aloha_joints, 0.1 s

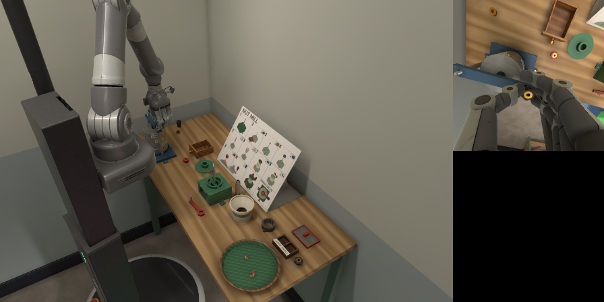R joints -45 28 -3 123 -5 34 116, 389 294 1008, 0 0 -100, 7 -100 0, 14, tips 0 -19 173, 30 -8 171, 0 18 178, -30 16 179. Torso joints 898. Camera -253 -949 1863, 51 61 -60, 76 -65 -1
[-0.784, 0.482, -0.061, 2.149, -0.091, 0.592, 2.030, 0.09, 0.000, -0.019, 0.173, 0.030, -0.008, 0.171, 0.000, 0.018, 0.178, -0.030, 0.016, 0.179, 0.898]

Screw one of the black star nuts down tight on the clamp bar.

[-0.833, 0.481, -0.105, 2.159, -0.048, 0.585, 2.170, 0.00, 0.000, 0.003, 0.163, 0.030, -0.008, 0.171, 0.000, -0.001, 0.170, -0.030, -0.010, 0.168, 0.898]
